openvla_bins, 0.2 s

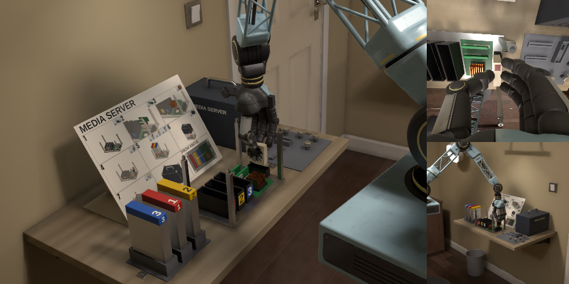R 124 -4 1456, 10 87 49, 57 -45 69, 11, tips 0 -19 174, 30 15 178, 0 16 178, -30 16 178. Base. Camera 796, -8 -88 -46

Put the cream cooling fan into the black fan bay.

128 130 129 128 128 128 0 128 128 128 128 128 128 128 128 128 128 128 128 128 128 128
